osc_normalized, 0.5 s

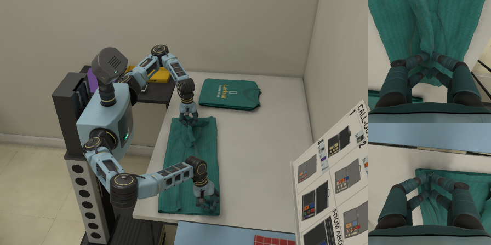R 513 -240 42, 26 0 -97, -96 -8 -26, 2, tips 19 -10 129, 19 9 128, -19 8 129, -19 -8 129. L 362 234 88, 5 0 -100, -100 -8 -5, 0, tips 19 8 128, 19 -8 129, -19 -8 129, -19 8 128. Base. Camera 597 -1275 1270, -14 78 -61, 99 15 -3

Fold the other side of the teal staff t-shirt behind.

[0.142, 0.007, 0.079, 0.000, 0.000, 0.000, 1.00, 0.000, 0.000, 0.000, 0.000, 0.000, 0.000, 0.000, 0.000, 0.000, 0.000, 0.000, 0.000, 0.427, 0.041, 0.282, 0.001, -0.089, 0.000, 1.00, 0.000, 0.000, 0.000, 0.000, 0.000, 0.000, 0.000, 0.000, 0.000, 0.000, 0.000, 0.000, 0.000, 0.000, 0.000]
